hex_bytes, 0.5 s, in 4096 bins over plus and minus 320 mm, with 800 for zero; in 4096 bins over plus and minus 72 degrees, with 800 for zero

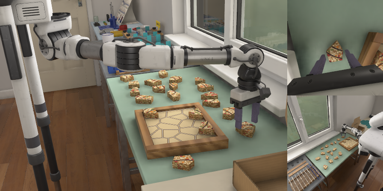R 305 503 985, -1 100 0, -86 0 -50, 62. Base. Camera 542, -3 37 93, 100 7 0

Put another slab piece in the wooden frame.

7FE7FB85480C806801759800800800
